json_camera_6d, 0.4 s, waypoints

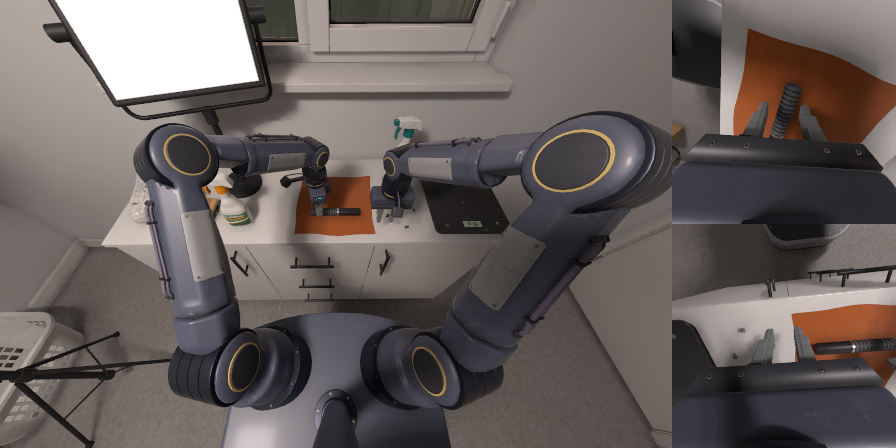R 153 -19 698, 0 56 83, -100 0 0, 28. L -61 -60 770, 0 56 83, -20 -81 55, 44. Base. Head 0 56. Camera 663, 0 -56 -83
{"right": {"position": [0.153, -0.019, 0.698], "rotation": [0.001, 0.831, -0.557, -1.000, 0.001, 0.000], "gripper": 0.028}, "left": {"position": [-0.061, -0.060, 0.770], "rotation": [-0.979, 0.171, -0.113, -0.205, -0.812, 0.546], "gripper": 0.044}, "base": [0.000, 0.000, 0.000], "head": [0.000, 0.979]}

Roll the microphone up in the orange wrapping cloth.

{"right": {"position": [0.151, -0.017, 0.700], "rotation": [0.001, 0.830, -0.557, -1.000, 0.001, 0.000], "gripper": 0.028}, "left": {"position": [-0.071, -0.039, 0.751], "rotation": [-0.581, 0.677, -0.452, -0.814, -0.482, 0.324], "gripper": 0.028}, "base": [0.000, 0.000, 0.000], "head": [0.003, 0.976]}
